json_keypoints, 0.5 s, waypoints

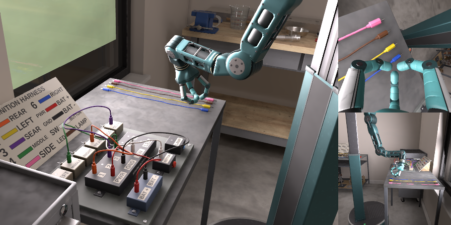R 238 -283 840, -47 20 -86, -6 96 26, 14, tips 0 -15 136, 13 8 136, -14 8 137. Base. Camera 494 888 1397, -11 -88 -46, -99 9 6
{"arm": {"points": [294.6, -307.8, 943.0, 238.6, -299.8, 835.8, 236.7, -267.1, 844.7], "thumb": [0.0, -15.0, 136.4], "index": [13.0, 7.5, 136.4], "middle": [-13.6, 7.8, 136.5]}, "base": [0.0, 0.0, 0.000]}

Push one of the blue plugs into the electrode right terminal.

{"arm": {"points": [276.6, -298.7, 908.3, 220.6, -291.4, 801.1, 218.2, -258.9, 809.9], "thumb": [0.0, -14.6, 136.6], "index": [12.6, 7.4, 136.4], "middle": [-13.8, 7.7, 136.5]}, "base": [-0.1, 0.0, 0.000]}
